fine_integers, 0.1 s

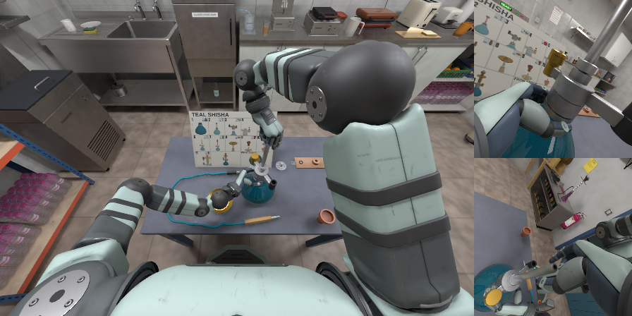R 452 -98 1079, 0 0 -100, -76 -65 0, 20, tips 13 17 104, 12 62 105, 6 37 62, -8 34 55. L 452 -97 847, 9 -97 -22, -100 -9 0, 50, tips 13 -10 105, 17 -70 105, 4 -75 105, -10 -85 102. Base. Head 0 55. Camera 127 1 1459, 57 0 -82, 0 -100 0
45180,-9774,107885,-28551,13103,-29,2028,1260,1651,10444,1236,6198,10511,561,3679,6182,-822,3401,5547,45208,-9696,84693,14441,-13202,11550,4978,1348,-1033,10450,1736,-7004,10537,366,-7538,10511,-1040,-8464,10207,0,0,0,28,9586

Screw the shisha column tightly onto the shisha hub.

45169,-9732,107869,-28533,13142,-34,1684,1260,2001,10444,1236,5948,10511,560,3626,6147,-820,3401,5557,45234,-9631,84616,14452,-13206,11554,3509,1121,-3751,9849,1727,-5471,10353,320,-6650,10495,-1111,-7900,10308,1,7,3,33,9583
